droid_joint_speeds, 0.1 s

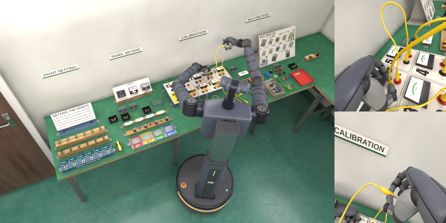R joints 77 7 -31 57 56 -68 5, 742 -8 391, 13 43 -89, 85 43 32, 0, tips 18 35 106, 19 55 107, 6 45 63, -10 43 56, -22 41 51. L joints 66 22 -73 51 93 -38 9, 714 65 86, -11 -50 -86, -96 26 -3, 1, tips 18 -34 107, 19 -56 108, 7 -45 63, -10 -43 56, -22 -42 51. Torso joints 718. Base. Camera -1039 291 1851, 59 5 -80, 11 -99 2

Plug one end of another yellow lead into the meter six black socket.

[0.00, 0.00, 0.00, -0.01, 0.00, 0.00, -0.01, 1.00, 0.000, 0.000, 0.000, 0.000, 0.000, 0.000, 0.000, 0.000, 0.000, 0.000, 0.000, 0.000, 0.000, 0.000, 0.000, -0.02, -0.03, 0.02, -0.07, 0.02, 0.01, -0.07, 1.00, 0.000, 0.000, 0.000, 0.000, 0.000, 0.000, 0.000, 0.000, 0.000, 0.000, 0.000, 0.000, 0.000, 0.000, 0.000, 0.000, 0.000, 0.000, 0.00]
